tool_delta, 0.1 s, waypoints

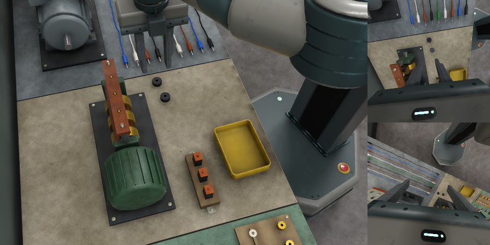R 59 364 835, 0 100 0, 52 0 -85, 128. L -52 604 532, 0 100 -1, 96 0 27, 43. Camera 763, 1 85 53, 100 -2 0

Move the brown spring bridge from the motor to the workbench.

R499500500500500500500 L446433451500500500503
